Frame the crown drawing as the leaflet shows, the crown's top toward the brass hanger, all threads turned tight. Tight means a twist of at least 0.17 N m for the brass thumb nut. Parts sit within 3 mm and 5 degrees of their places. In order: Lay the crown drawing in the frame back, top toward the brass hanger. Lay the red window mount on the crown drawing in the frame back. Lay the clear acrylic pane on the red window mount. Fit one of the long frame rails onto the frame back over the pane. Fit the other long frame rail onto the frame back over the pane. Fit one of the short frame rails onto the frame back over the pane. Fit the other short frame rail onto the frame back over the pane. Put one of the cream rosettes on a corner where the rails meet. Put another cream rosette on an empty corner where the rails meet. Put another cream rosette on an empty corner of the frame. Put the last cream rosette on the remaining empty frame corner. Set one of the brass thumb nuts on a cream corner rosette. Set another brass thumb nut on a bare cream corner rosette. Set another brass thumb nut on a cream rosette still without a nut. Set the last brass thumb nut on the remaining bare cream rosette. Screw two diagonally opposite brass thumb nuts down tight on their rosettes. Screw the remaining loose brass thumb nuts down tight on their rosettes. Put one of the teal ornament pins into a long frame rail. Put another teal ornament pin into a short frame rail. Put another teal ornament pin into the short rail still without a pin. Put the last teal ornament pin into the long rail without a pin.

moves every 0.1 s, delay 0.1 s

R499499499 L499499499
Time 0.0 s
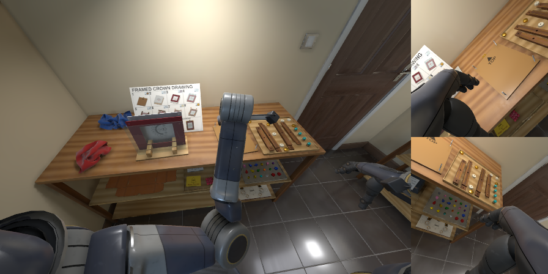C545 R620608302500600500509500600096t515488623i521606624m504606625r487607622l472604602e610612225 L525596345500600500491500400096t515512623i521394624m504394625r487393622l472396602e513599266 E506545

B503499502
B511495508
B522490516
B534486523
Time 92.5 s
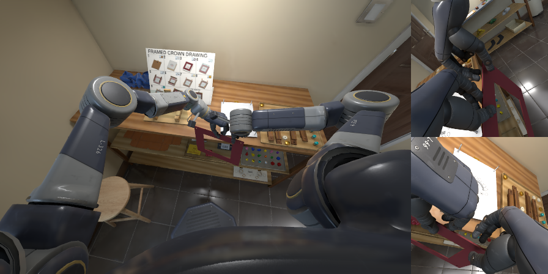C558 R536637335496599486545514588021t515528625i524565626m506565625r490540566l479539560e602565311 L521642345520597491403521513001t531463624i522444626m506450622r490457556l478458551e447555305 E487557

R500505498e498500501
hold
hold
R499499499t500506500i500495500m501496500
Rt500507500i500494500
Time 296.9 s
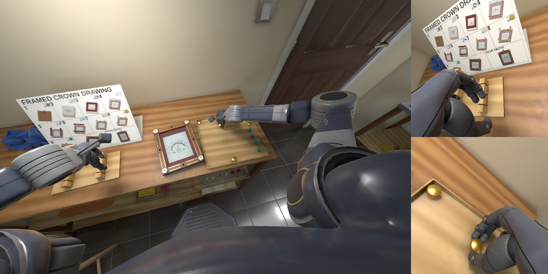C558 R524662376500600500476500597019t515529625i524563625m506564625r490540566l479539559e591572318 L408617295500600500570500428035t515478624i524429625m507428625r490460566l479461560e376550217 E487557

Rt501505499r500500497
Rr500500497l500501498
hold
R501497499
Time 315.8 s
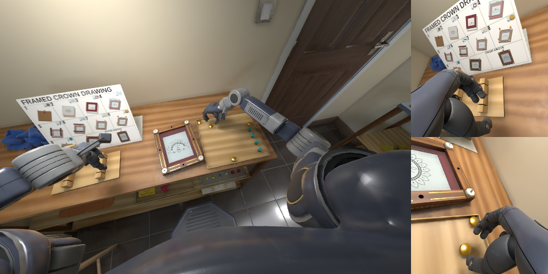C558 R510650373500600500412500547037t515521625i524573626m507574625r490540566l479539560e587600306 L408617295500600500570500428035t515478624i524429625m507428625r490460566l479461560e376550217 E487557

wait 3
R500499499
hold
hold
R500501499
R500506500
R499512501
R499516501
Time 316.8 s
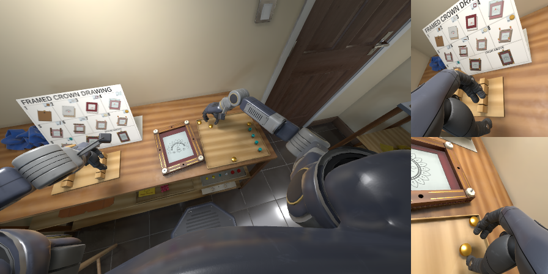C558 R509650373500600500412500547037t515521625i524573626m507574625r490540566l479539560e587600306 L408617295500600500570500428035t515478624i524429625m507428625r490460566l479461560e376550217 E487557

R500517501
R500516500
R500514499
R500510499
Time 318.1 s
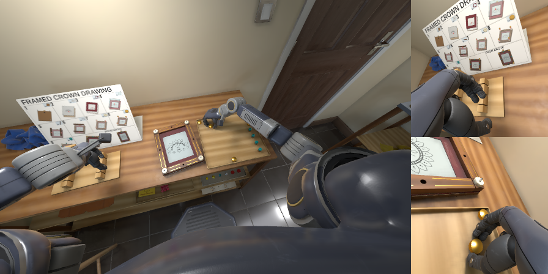C558 R509662373500600500412500547028t515526625i524568626m507569625r490540566l479539560e583604305 L408617295500600500570500428035t515478624i524429625m507428625r490460566l479461560e376550217 E487557

Ri500493500m500495500
Rt499500500i500498500m500495500
Rt500502499i500497499m500499499
Rt501508498i499496499m499498499r500500499l500500499
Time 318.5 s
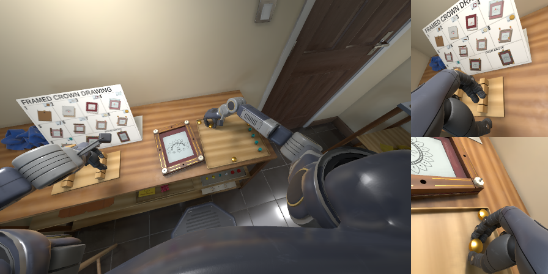C558 R509662373500600500412500547020t515528625i524562626m507564626r490540566l479539560e584604305 L408617295500600500570500428035t515478624i524429625m507428625r490460566l479461560e376550217 E487557

Rt501510498i499496499r500500497l500500497
R500500499l501500497
Ri499495498m500497499r500500497
Rr500500497l501501498
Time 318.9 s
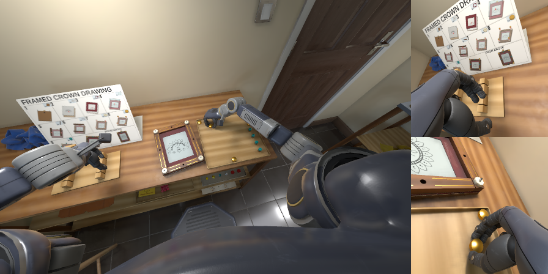C558 R509662373500600500412500547019t515530625i524562626m506564625r490540564l478539558e583604305 L408617295500600500570500428035t515478624i524429625m507428625r490460566l479461560e376550217 E487557

Rl500500498
hold
R501494499r500501498l500500498
R501485499
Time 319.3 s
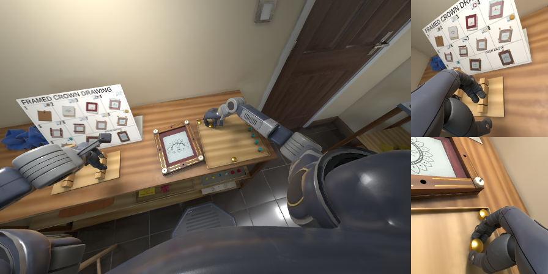C558 R509662373500600500412500547018t515529625i524562626m506564625r490540561l479540555e583604305 L408617295500600500570500428035t515478624i524429625m507428625r490460566l479461560e376550217 E487557

R495477499e503490508
R485474496r500501498l500501499
R472473494
R461474492
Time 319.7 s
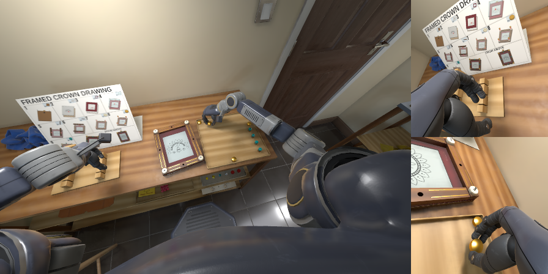C558 R507655373500600500412500547018t515529625i524562626m506564625r490541559l479540554e584601307 L408617295500600500570500428035t515478624i524429625m507428625r490460566l479461560e376550217 E487557

R455478491e478488521
R451485491e473489521
R450491491e468492519
R449495490e465493516
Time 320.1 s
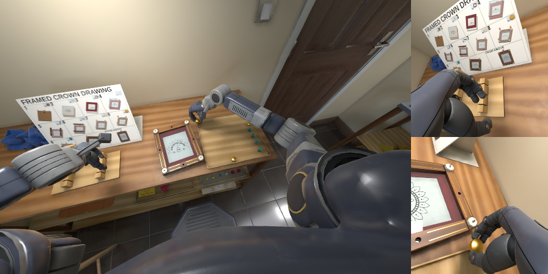C558 R487645369500600500412500547018t515529625i524562626m506564625r490542558l478541553e575596315 L408617295500600500570500428035t515478624i524429625m507428625r490460566l479461560e376550217 E487557

R449498490
R450499490
R450500490
R449500490e456491507
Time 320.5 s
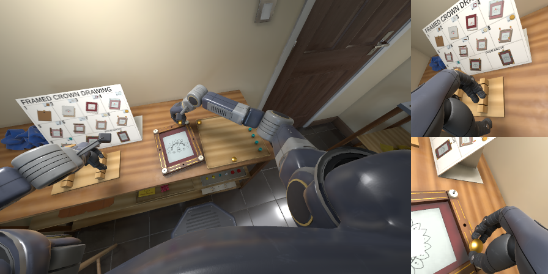C558 R467644365500600500412500547018t515529625i524562626m506564625r490542558l478541553e559594321 L408617295500600500570500428035t515478624i524429625m507428625r490460566l479461560e376550217 E487557

R451500490e456489504
R455500491e457491500
R461500492e462492497
R469500493
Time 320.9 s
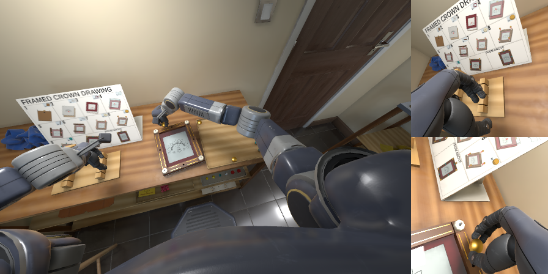C558 R446644361500600499412501547018t515529625i524562626m506564625r490542558l478541553e540590322 L408617295500600500570500428035t515478624i524429625m507428625r490460566l479461560e377550217 E487557

R478499495
R487500497
R493500498
hold
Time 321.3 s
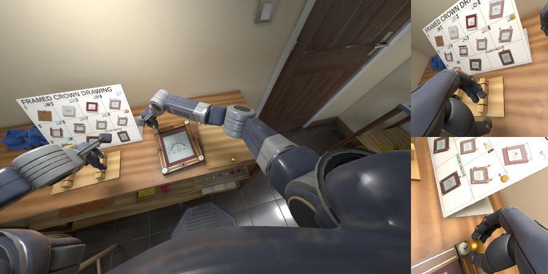C558 R433645358500600500412500547018t515529625i524562626m506564625r490542558l478541553e529588321 L408617295500600500570500428035t515478624i524429625m507428625r490460566l479461560e377550217 E487557

hold
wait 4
R502499499
hold
hold
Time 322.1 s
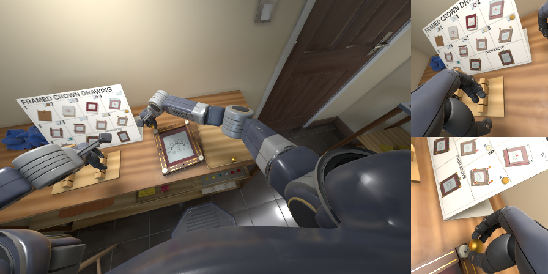C558 R432645358500600500412500547018t515529625i524562626m506564625r490542558l478541553e528588320 L408617295500600500570500428035t515478624i524429625m507428625r490460566l479461560e377550217 E487557

hold
R502505499
R502512498
R502513498
R502510499
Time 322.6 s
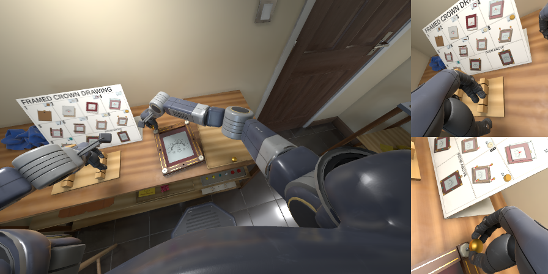C558 R432648358500600500412500547018t515529625i524562626m506564625r490542558l478541553e528589320 L408617295500600500570500428035t515478624i524429625m507428625r490460566l479461560e377550217 E487557

R501506499
R501505498
hold
hold
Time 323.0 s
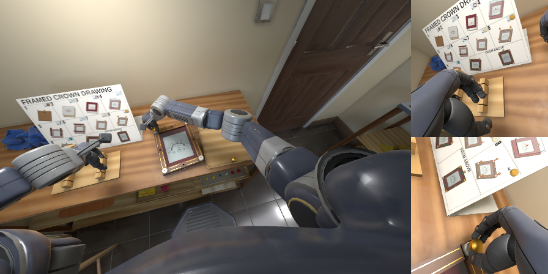C558 R432651358500600500412500547018t515529625i524562626m506564625r490542558l478541553e528590319 L408617295500600500570500428035t515478624i524429625m507428625r490460566l479461560e377550217 E487557

R501499500
hold
hold
Rt502509498m500496499
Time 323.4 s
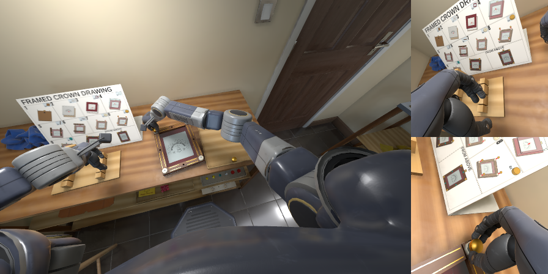C558 R432652358500600500412500547018t515529625i524562626m506564625r490542558l478541553e528590319 L408617295500600500570500428035t515478624i524429625m507428625r490460566l479461560e377550217 E487557

R502500499500503500500t502510497m500496498r499501499l500500499
R502501499500515500500e497506496
R501500499500529500500r499501498l500501498e492514489
R500498499501537501500i499494499e484517483
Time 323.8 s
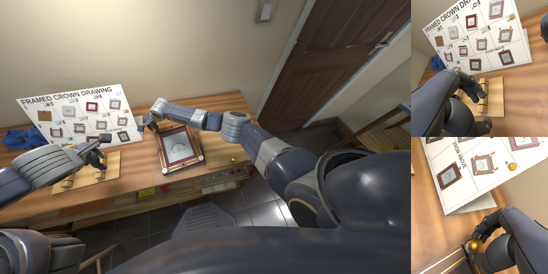C558 R432652358500600499420501560018t515530624i524562626m506563625r490542557l478541552e528591318 L408617295500600500570500428035t515478624i524429625m507428625r490460566l479461560e377550217 E487557

R501498500501545500500e472511479
R501498500501549500500
R501498499501533500500
hold
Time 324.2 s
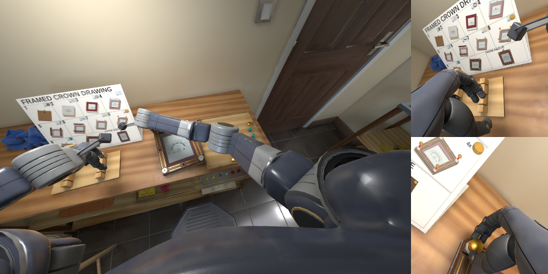C558 R432652358500600500472500596018t515530624i524562626m506564625r489543556l478542551e517596310 L408617295500600500570500428035t515478624i524429625m507428625r490460566l479461560e377550217 E487557

hold
hold
Rt502507498i499495498m500497499
Rt500502500i500498500m500499500
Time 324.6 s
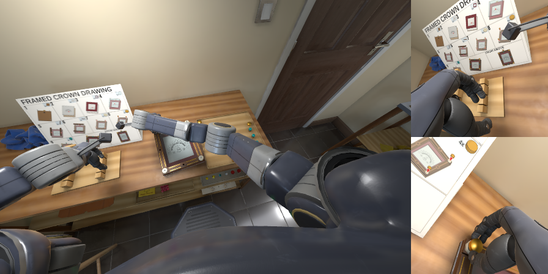C558 R432652358500600500476500597018t515530624i524562626m506563625r489543556l478542551e515595309 L408617295500600500569500428035t515478624i524429625m507428625r490460566l479461560e377550217 E487557

Rt500499500i500501500m500501500
Rt500498500i500502500m500502500
Rt500497500i500504500m500504500
Rt500496500i500505500m500505500
Rt500494500i500509499m500506500r500500503l501498502
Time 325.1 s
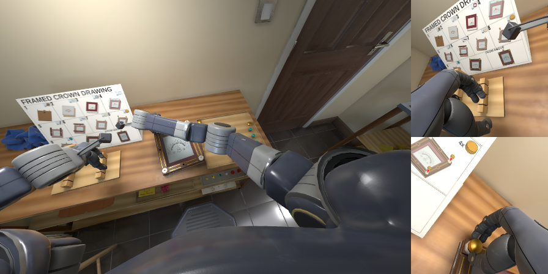C558 R432652358500600500475500597023t515527624i524564626m506566625r489543556l478542551e515595309 L408617295500600500570500428035t515478624i524429625m507428625r490460566l479461560e377550217 E487557

Rt500496500i500506499m500504500r500499504l500499503
Rr500498507l501498506
Rr500499504l500499503
Rr500501504l500500502
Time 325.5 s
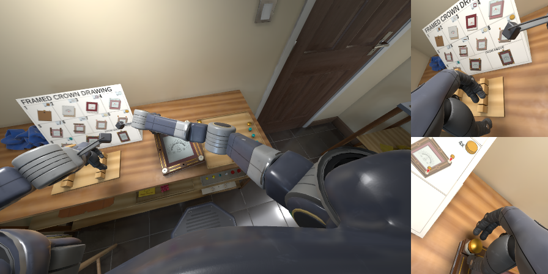C558 R432652358500600500475500597034t514522624i524572625m506571625r490541560l478540554e515595309 L408617295500600500570500428035t515478624i524429625m507428625r490460566l479461560e377550217 E487557

R501495500r500500502l500500502
R501490500r500500502
R501486499
R503485498t501499500i500501500m500502500r500500501l501500501
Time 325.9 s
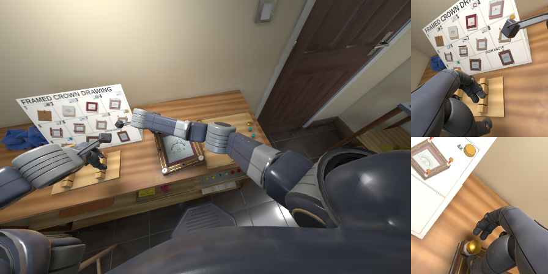C558 R432650358500600500475500597034t514522625i524572625m506571625r490541564l478540558e515594309 L408617295500600500570500428035t515478624i524429625m507428625r490460566l479461560e377550217 E487557

R510489496500497500500r500499501l501500501
R520494493500493500500
R532497489500488500500t500499500r500499501l500500501
R542497485500485500500
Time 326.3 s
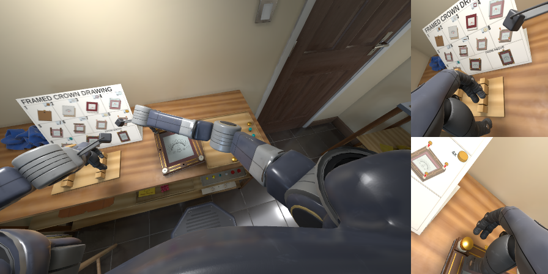C558 R436646357500600500471500596037t515521625i524573625m506573625r490541565l479540559e521597312 L408617295500600500570500428035t515478624i524429625m507428625r490460566l479461560e377550217 E487557

R546497483499483500500e556523499
R548498482499481500500e556520495
R548499481499481500500e554519488
R548499481500481499500e551517483
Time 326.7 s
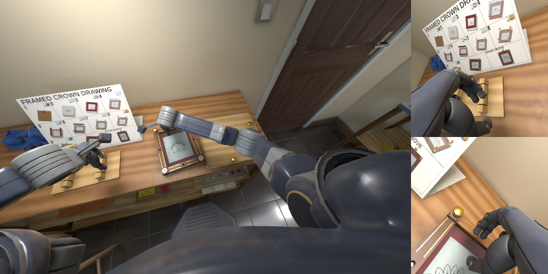C558 R454644350499600500448499585037t515521625i524573625m506573625r490540566l478540559e545607311 L408617295500600500569500428035t515478624i524429625m507428625r490460566l479461560e377550217 E487557

R548499482500481499500e548514479
R548500482499481499500e546512476
R548500482499481500500e543509473
R548500482499481500500e541506471
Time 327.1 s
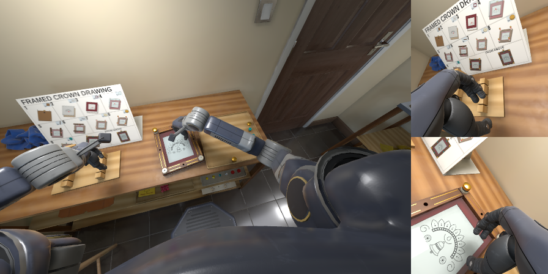C558 R472644344500600501429499570037t515521625i524573625m506573625r490540566l478540559e567614302 L408617295500600500570500428035t515478624i524429625m507428625r490460566l479461560e377550217 E487557

R548501482499481499500e538503471
R548501482499481499500e536500472
R548501482499481499500e534497472
R548501482499481499500e532494472
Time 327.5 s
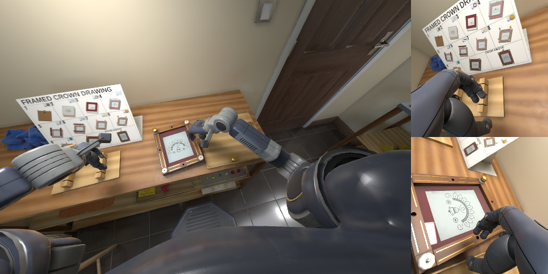C558 R495644336499600501410499544037t515521625i524573625m506573625r490540566l478540559e584616289 L408617296500600500570500428035t515478624i524429625m507428625r490460566l479461560e376550217 E487557

R548502482499481499500e530491473
R549503483499481500500e528489475
R549504483499481500500
R547504483499482499500
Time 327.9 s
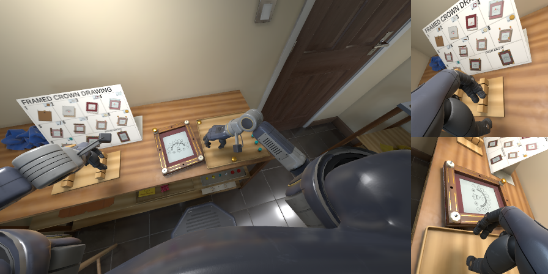C558 R515644329499600501402499518037t515521625i524573625m506573625r490540566l478540559e597613277 L408617296500600500570500428035t515478624i524429625m507428625r490460566l479461560e376550217 E487557

R543504484499484499500
R537504487499486499500
R528506490499489499500
R519508493499492500500
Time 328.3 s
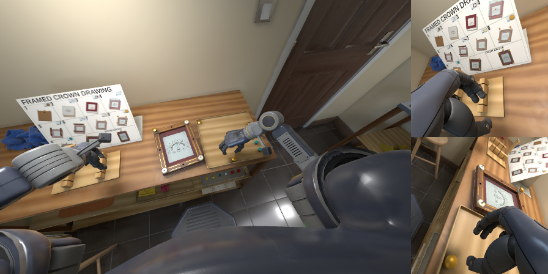C558 R532646323499600501400500496037t515521625i524573625m506573625r490540566l478540559e604609267 L408617296500600500569500428035t515478624i524429625m507428625r490460566l479461560e376550217 E487557

R511509496
R505508498
R501505499
hold
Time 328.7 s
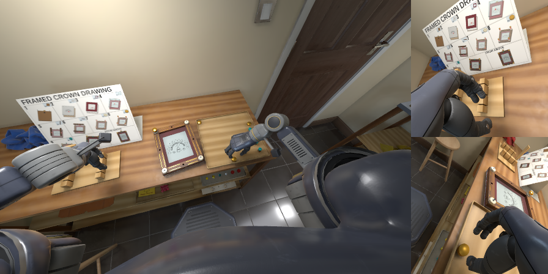C558 R539649321499600500401499487037t515521625i524573625m506573625r490540566l478540559e605609265 L408617296500600500570500428035t515478624i524429625m507428625r490460566l479461560e376550217 E487557

hold
R501500499
R501501499
R500506499500499499500
R499512499
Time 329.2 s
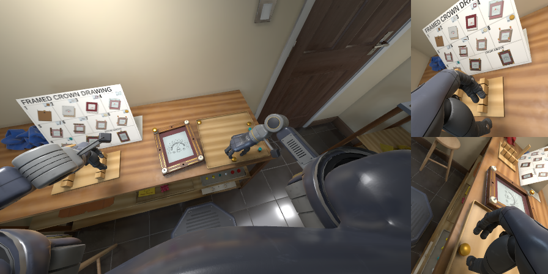C558 R539650321500600500401500487037t515521625i524573625m506573625r490540566l478540559e605609264 L408617296500600500570500428035t515478624i524429625m507428625r490460566l479461560e376550217 E487557

R499516499
R499517499501500500500
R500516499
R501514499
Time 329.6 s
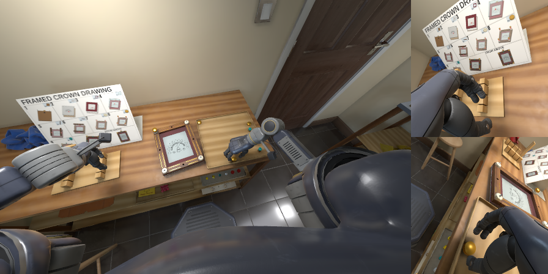C558 R539656321501600500401501486037t515521625i524573625m506573625r490540566l478540559e604610264 L408617296500600500570500428035t515478624i524429625m507428625r490460566l479461560e376550217 E487557

R500511500
R500508500
hold
hold
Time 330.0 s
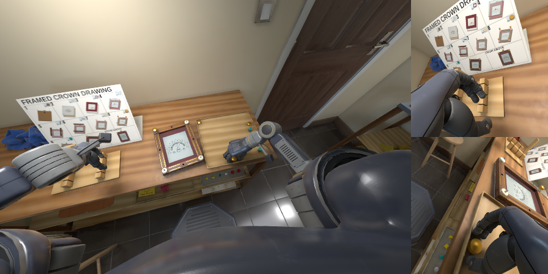C558 R538662321501600500401501486037t515521625i524573625m506573625r490540566l478540559e603612263 L408617296500600500570500428035t515478624i524429625m507428625r490460566l479461560e376550217 E487557

R501500499t500505500i500496500m500496500
Rt500506500i500495500m500495500
hold
Rt500505500i500495500m500495500
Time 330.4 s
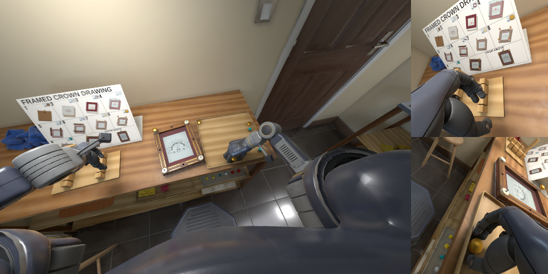C558 R539662321501600500401501486031t515524625i524570625m506570625r490540566l478540559e603612263 L408617296500600500570500428035t515478624i524429625m507428625r490460566l479461560e376550217 E487557

Rt500505500i500495500m500495500
Ri500495500m500495500
Rt500505500i500494500m500495500
Rt500500499i499494500m500499500
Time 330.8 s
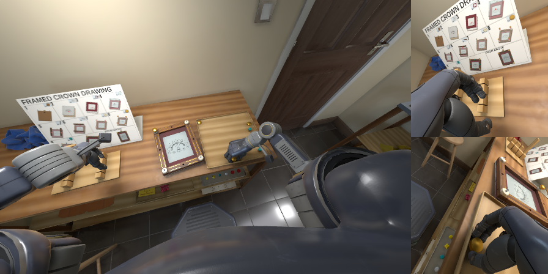C558 R539662321501600500401501486022t515529625i524566626m506565625r490540566l478540559e603612263 L408617296500600500570500428035t515478624i524429625m507428625r490460566l479461560e376550217 E487557

Rt500502499i499499499
Rt500507498i499498499m500498499r500500499l501500499
Rt501510498m500497499r500500497l501500497
Rt501508499
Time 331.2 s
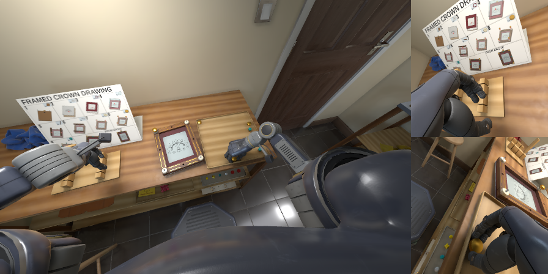C558 R539662321501600500401501486020t515528624i524563626m506564625r490540566l478540559e603612263 L408617296500600500570500428035t515478624i524429625m507428625r490460566l479461560e376550217 E487557

Rr500500497
Ri500497499r500500497l500500498
Rl500500498
R500498499r500500497l500501498
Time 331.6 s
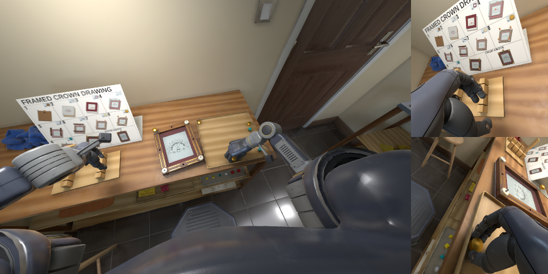C558 R539662321501600500401501486018t515530625i524564625m506564625r490540562l479540556e603612263 L408617296500600500570500428035t515478624i524429625m507428625r490460566l479461560e376550217 E487557

R500491499
R499482499e506494505
R491477497500499500500r500501499l500501499
R481474495500498500500
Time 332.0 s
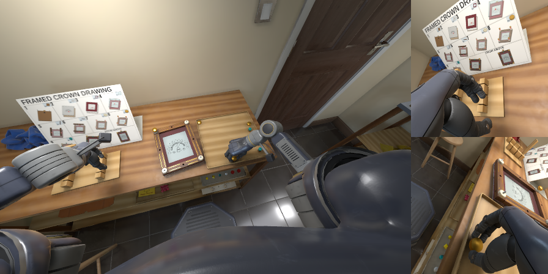C558 R538658321501600501401501486018t515530625i524564625m506564625r490540560l478541554e604611263 L408617296500600500570500428035t515478624i524429625m507428625r490460566l479461560e376550217 E487557

R469475493500498500500
R460477491500498500500r500501499
R454481490500497501500
R452486490500496501500
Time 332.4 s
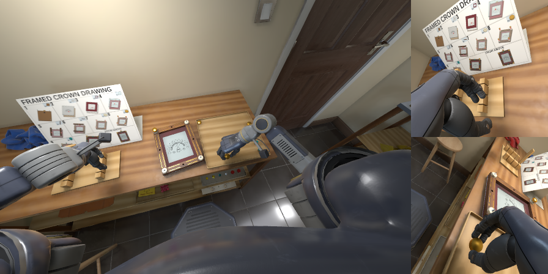C558 R528649319501600500401501483018t515531625i524564625m506564625r490541559l478541553e602610272 L408616296500600500570500428035t515478624i524429625m507428625r490460566l479461560e376550217 E487557

R452492489500496500500e480503533
R451496489500497500500e477503533
R451499489500497501500e473504531
R451500489500497501500e470503530
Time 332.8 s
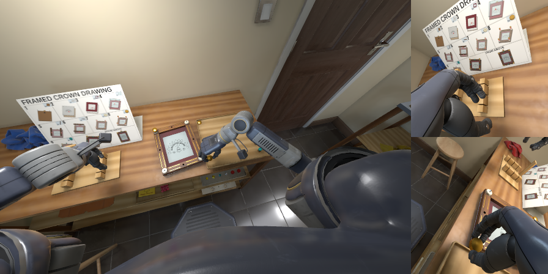C558 R505644314501600500403501477018t515531625i524564625m506564625r490541558l478541553e593612286 L408617296500600500570500428035t515478624i524429625m507428625r490460566l479461560e376550217 E487557

R451499490501497501500e467501530
R451499489501497501500e464499529
R451500489500496501500e462497528
R452500490500496501500e461495525
